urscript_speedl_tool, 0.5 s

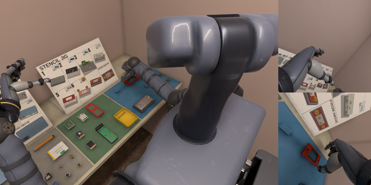R -50 757 949, 33 86 39, -76 0 66, 44, tips 15 7 125, 14 88 126, 6 44 74, -10 40 66, -22 39 59. L -355 383 492, 49 9 87, 82 29 -49, 96, tips 15 12 123, 21 -106 124, 4 -106 125, -13 -107 122, -28 -104 102. Base. Camera 824, 0 70 71, 100 0 0

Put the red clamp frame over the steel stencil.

speedl(in_tool([0.050, 0.000, 0.084, 0.00, 0.00, 0.00]), a=5) # right
rq_move(138) # right
set_thumb([0.000, 0.000, 0.000]) # right
set_index([0.000, 0.000, 0.000]) # right
set_middle([0.000, 0.000, 0.000]) # right
set_ring([0.000, 0.000, 0.000]) # right
set_little([0.000, 0.000, 0.000]) # right
speedl(in_tool([0.000, 0.000, 0.000, 0.00, 0.00, 0.00]), a=5) # left
rq_move(0) # left
set_thumb([0.000, 0.000, 0.000]) # left
set_index([0.000, 0.000, 0.000]) # left
set_middle([0.000, 0.000, 0.000]) # left
set_ring([0.000, 0.000, 0.000]) # left
set_little([0.000, 0.000, 0.000]) # left
set_base([0.000, 0.000, 0.000])
